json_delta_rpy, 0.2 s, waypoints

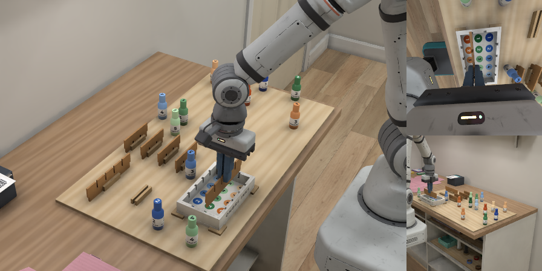R 381 226 93, -1 1 -100, 100 4 -1, 3. Camera -103 1093 894, 43 -69 -58, -84 -55 3

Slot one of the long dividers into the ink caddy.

{"arm": {"position": {"x": 0.8, "y": 0.5, "z": -8.2}, "rotation": {"roll": 0.7, "pitch": -0.1, "yaw": 0.0}, "grip": 0.00}}
